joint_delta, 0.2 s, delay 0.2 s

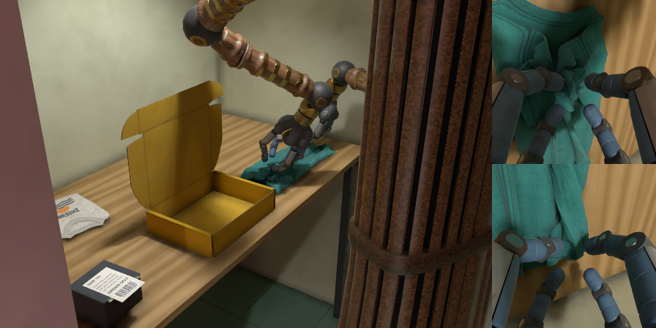R joints 57 6 -62 90 17 -66 19, 685 -184 58, 43 23 -88, 88 -33 34, 44, tips 0 -32 179, 32 0 179, 0 32 179, -31 0 178. L joints 13 62 -130 97 32 -84 5, 525 41 64, 42 29 -86, 18 90 39, 44, tips 0 32 179, 32 0 179, 0 -32 179, -32 0 179. Torso joints 595. Base. Camera -875 864 829, 80 -41 -43, -46 -89 -1

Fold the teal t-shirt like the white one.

R474544479522492414572501t500500500i500500500m500500500r500500500 L537528524542549529462500t500501500i501500500m500499500r500500500 B500500500
